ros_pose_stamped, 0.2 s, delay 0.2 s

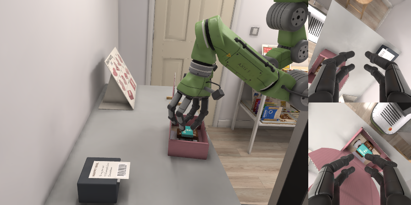R 434 -87 196, 14 -3 -99, -66 75 -11, 24, tips 19 -20 147, 18 20 147, -18 20 147, -18 -20 147. L 516 223 232, 16 3 -99, 83 54 15, 24, tips 19 20 147, 18 -20 147, -18 -20 146, -18 19 146. Base. Camera 615 801 543, -1 -92 -40, -100 -1 6
right_pose: {position: {x: 0.4344, y: -0.0871, z: 0.1962}, orientation: {x: -0.354, y: 0.932, z: -0.039, w: 0.058}}
right_gripper: {position: 0.0244}
right_thumb: {thumb_x: 0.0187, thumb_y: -0.0203, thumb_z: 0.1466}
right_index: {index_x: 0.0184, index_y: 0.0201, index_z: 0.1466}
right_middle: {middle_x: -0.0184, middle_y: 0.0201, middle_z: 0.1467}
right_ring: {ring_x: -0.0184, ring_y: -0.0200, ring_z: 0.1466}
left_pose: {position: {x: 0.5157, y: 0.2233, z: 0.2322}, orientation: {x: 0.475, y: 0.876, z: 0.053, w: 0.062}}
left_gripper: {position: 0.0238}
left_thumb: {thumb_x: 0.0188, thumb_y: 0.0200, thumb_z: 0.1467}
left_index: {index_x: 0.0184, index_y: -0.0198, index_z: 0.1468}
left_middle: {middle_x: -0.0184, middle_y: -0.0198, middle_z: 0.1464}
left_ring: {ring_x: -0.0184, ring_y: 0.0195, ring_z: 0.1462}
base: {forward: 0.0000, left: 0.0000, turn_left: 0.000}

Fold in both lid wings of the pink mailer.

right_pose: {position: {x: 0.4672, y: -0.1833, z: 0.2219}, orientation: {x: -0.487, y: 0.868, z: -0.059, w: 0.075}}
right_gripper: {position: 0.0241}
right_thumb: {thumb_x: 0.0187, thumb_y: -0.0195, thumb_z: 0.1465}
right_index: {index_x: 0.0184, index_y: 0.0203, index_z: 0.1467}
right_middle: {middle_x: -0.0184, middle_y: 0.0204, middle_z: 0.1468}
right_ring: {ring_x: -0.0184, ring_y: -0.0203, ring_z: 0.1467}
left_pose: {position: {x: 0.5099, y: 0.1431, z: 0.2323}, orientation: {x: 0.595, y: 0.797, z: 0.056, w: 0.087}}
left_gripper: {position: 0.0244}
left_thumb: {thumb_x: 0.0188, thumb_y: 0.0203, thumb_z: 0.1468}
left_index: {index_x: 0.0184, index_y: -0.0199, index_z: 0.1468}
left_middle: {middle_x: -0.0184, middle_y: -0.0194, middle_z: 0.1457}
left_ring: {ring_x: -0.0184, ring_y: 0.0199, ring_z: 0.1463}
base: {forward: 0.0000, left: 0.0001, turn_left: 0.000}
